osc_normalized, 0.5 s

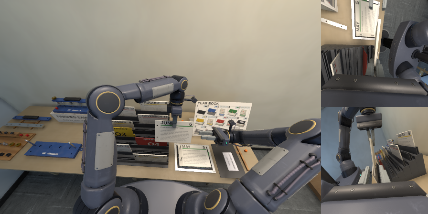R 387 -216 1054, 0 100 0, 93 0 -37, 28. L 406 -54 1118, -34 0 -94, -94 0 34, 5. Base. Camera 55 2 1595, 71 4 -70, 5 -100 0

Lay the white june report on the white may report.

[0.001, 0.099, 0.092, -0.002, -0.034, -0.004, 0.50, 0.000, 0.000, 0.000, 0.000, 0.000, 0.000, 1.00, 0.000, 0.000, 0.000]
